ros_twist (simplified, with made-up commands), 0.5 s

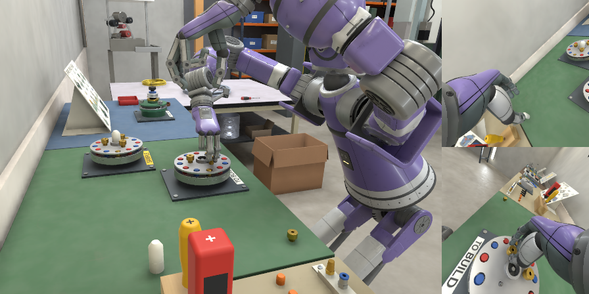R 466 -41 92, 0 0 -100, 7 100 0, 15, tips 13 31 124, 25 62 125, 6 59 125, -10 43 55. L 557 203 342, 0 0 -100, -98 19 0, 44, tips 15 -17 124, 24 -77 126, 6 -76 125, -10 -40 66. Base. Camera 702 799 436, -28 -90 -34, -96 29 2

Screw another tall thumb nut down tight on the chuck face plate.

right_twist: {linear: {x: 0.000, y: -0.001, z: 0.003}, angular: {x: -0.01, y: -0.01, z: 1.82}}
right_gripper: {position: 0.029}
right_thumb: {thumb_x: 0.001, thumb_y: -0.013, thumb_z: 0.000}
right_index: {index_x: -0.001, index_y: 0.012, index_z: 0.000}
right_middle: {middle_x: 0.002, middle_y: 0.022, middle_z: 0.002}
right_ring: {ring_x: 0.000, ring_y: -0.002, ring_z: 0.011}
left_twist: {linear: {x: 0.000, y: 0.000, z: 0.000}, angular: {x: 0.00, y: 0.00, z: 0.00}}
left_gripper: {position: 0.044}
left_thumb: {thumb_x: 0.000, thumb_y: 0.000, thumb_z: 0.000}
left_index: {index_x: 0.000, index_y: 0.000, index_z: 0.000}
left_middle: {middle_x: 0.000, middle_y: 0.000, middle_z: 0.000}
left_ring: {ring_x: 0.000, ring_y: 0.000, ring_z: 0.000}
cmd_vel: {linear: {x: 0.000, y: 0.000}, angular: {z: 0.000}}
